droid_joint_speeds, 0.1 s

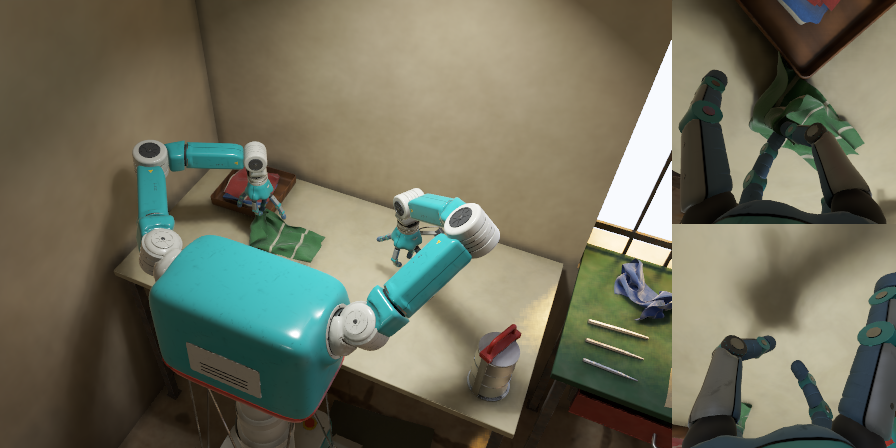R joints 125 61 -123 110 -62 59 75, 442 -239 129, -1 -1 -100, -94 35 1, 27, tips 0 -21 123, 97 0 108, 0 20 123, -96 0 109. L joints 89 63 -80 104 -83 82 62, 475 244 100, 0 0 -100, 100 6 0, 0, tips 0 4 122, 76 0 121, 0 -7 122, -75 0 122. Torso joints 333. Base. Camera -716 -554 1460, 64 29 -71, 41 -91 0

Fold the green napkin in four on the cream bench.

[0.00, 0.00, 0.00, 0.00, 0.00, 0.00, 0.00, 0.78, 0.000, 0.000, 0.000, 0.000, 0.000, 0.000, 0.000, 0.000, 0.000, 0.000, 0.000, 0.000, -0.01, 0.03, 0.00, 0.01, 0.00, 0.00, -0.03, 1.00, 0.000, 0.000, 0.000, 0.000, 0.000, 0.000, 0.000, 0.000, 0.000, 0.000, 0.000, 0.000, 0.000, 0.000, 0.000, 0.00]
